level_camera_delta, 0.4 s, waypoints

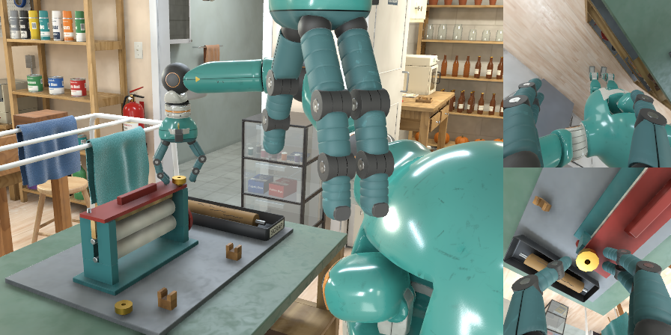R -169 365 1216, 0 100 0, -98 0 -20, 46, tips 0 -32 145, 12 31 147, -12 30 146. L 40 91 349, 0 100 0, -27 0 96, 126, tips 0 75 145, 12 -74 147, -12 -74 147. Base. Camera 1416, 0 27 96, 100 -1 0

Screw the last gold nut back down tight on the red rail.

R500486496500497500501t500500500i500500500m500500500 L500500500 B500500500
